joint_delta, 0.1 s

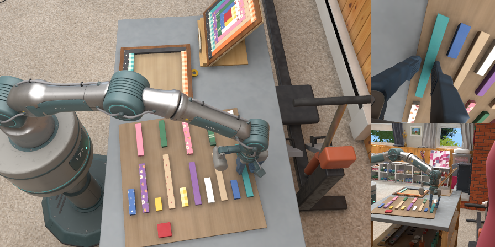R joints -1 68 48 -2 68 -107, 764 5 26, -6 -3 -100, -94 -32 7, 28. Torso joints 220. Base. Camera 693 -458 1163, -12 47 -88, 98 18 -4

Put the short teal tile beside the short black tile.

R500503500500496501500
